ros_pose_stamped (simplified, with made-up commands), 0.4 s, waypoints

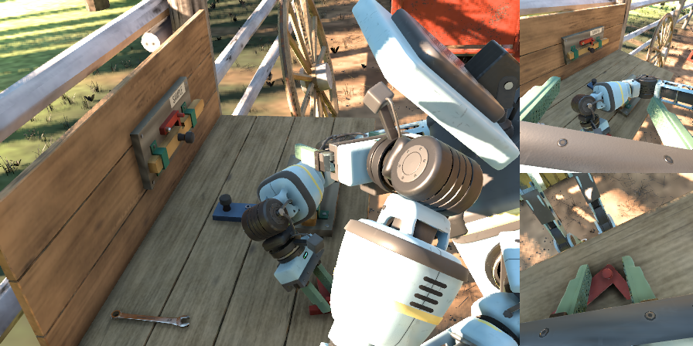R 379 63 35, -59 14 -80, 22 98 0, 40. L 346 144 438, 57 -77 -29, -82 -56 -12, 110. Base. Camera 281 779 812, 24 -80 -54, -97 -23 -9
right_pose: {position: {x: 0.3788, y: 0.0632, z: 0.0346}, orientation: {x: -0.105, y: -0.942, z: -0.038, w: 0.318}}
right_gripper: {position: 0.0403}
left_pose: {position: {x: 0.3463, y: 0.1436, z: 0.4378}, orientation: {x: 0.694, y: -0.406, z: 0.547, w: 0.235}}
left_gripper: {position: 0.1100}
base: {forward: 0.0000, left: 0.0000, turn_left: 0.000}

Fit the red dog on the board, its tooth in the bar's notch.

right_pose: {position: {x: 0.3789, y: 0.0632, z: 0.0348}, orientation: {x: -0.105, y: -0.942, z: -0.038, w: 0.318}}
right_gripper: {position: 0.0003}
